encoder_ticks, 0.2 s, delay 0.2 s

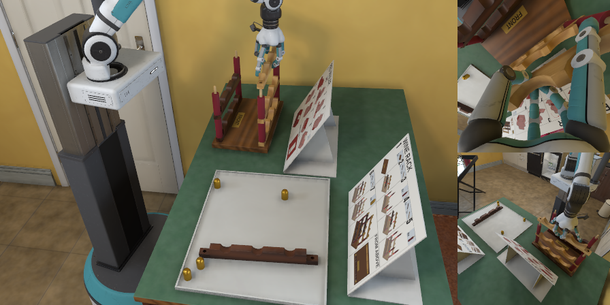R joints -37 39 84 1 59 29, 545 372 296, -3 0 -100, 99 12 -3, 19, tips 0 -19 146, 100 -32 140, 9 14 146, -9 14 145, -90 -29 145. Torso joints 862. Base. Camera 1048 -1117 1043, -35 72 -60, 92 38 -7
1626,2486,2999,2058,2720,2384,19,0,-19,146,100,-32,140,9,14,146,-9,14,145,-90,-29,145,862,0,0,2048

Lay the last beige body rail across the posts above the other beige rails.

1626,2497,3000,2058,2712,2387,17,0,15,119,100,-32,140,10,-15,130,-10,-14,130,-89,-29,145,862,0,0,2048
